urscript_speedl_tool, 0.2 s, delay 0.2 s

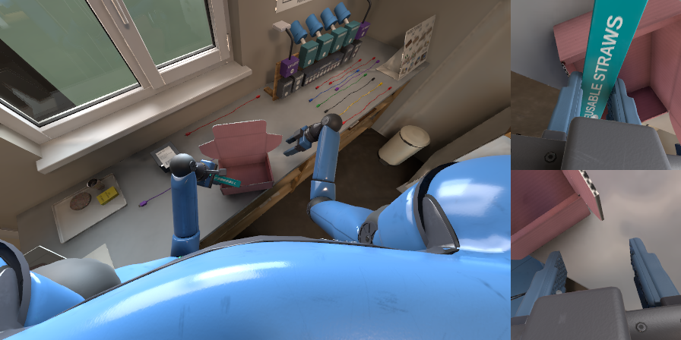R 155 654 482, -57 81 12, 24 2 97, 65. L -157 657 318, 29 92 25, 26 -33 91, 28. Base. Camera 800, 0 88 48, 100 0 0

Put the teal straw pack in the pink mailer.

speedl(in_tool([0.000, 0.000, 0.000, 0.00, 0.00, 0.00]), a=5) # right
rq_move(78) # right
speedl(in_tool([-0.137, 0.070, 0.081, 0.22, -0.11, -0.68]), a=5) # left
rq_move(255) # left
set_base([0.000, 0.000, 0.00])
